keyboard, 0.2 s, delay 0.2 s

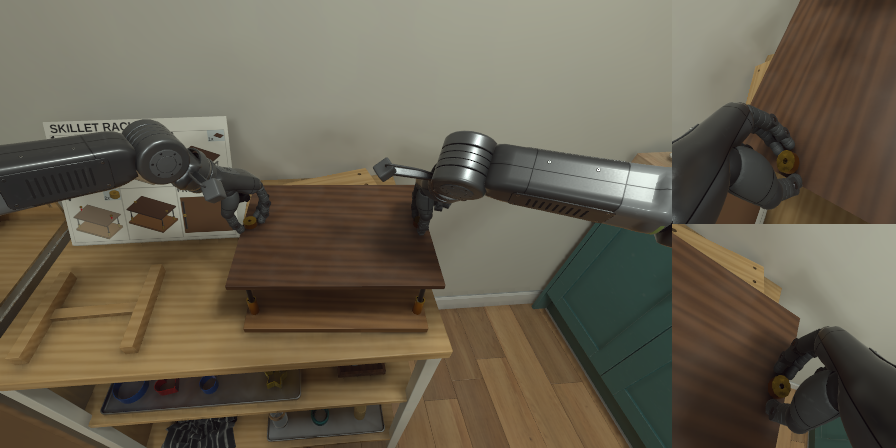R 165 433 460, 0 100 0, 13 0 99, 31, tips 14 24 124, 23 69 126, 6 70 125, -10 41 61, -22 40 55. L -169 433 457, -1 100 0, -67 0 -75, 28, tips 15 -25 124, 24 -68 125, 7 -69 125, -10 -41 58, -22 -41 53. Base. Head 0 44. Camera 1126, 0 69 72, 100 0 0

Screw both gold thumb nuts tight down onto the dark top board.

R> q14 x1 ring 0 0 1 little 0 0 1 L> f1 q16 little 1 1 2
